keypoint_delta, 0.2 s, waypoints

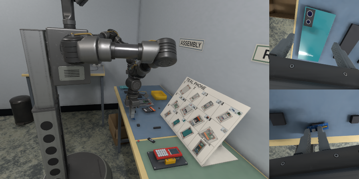R 9 479 808, 0 100 -1, 39 -1 -92, 17. L -16 436 1357, 0 100 -1, 26 -1 -97, 88. Base. Camera 500, 2 35 93, 100 -6 0

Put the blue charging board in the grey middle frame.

R500499500504501492497501508 L500500500 B500500500
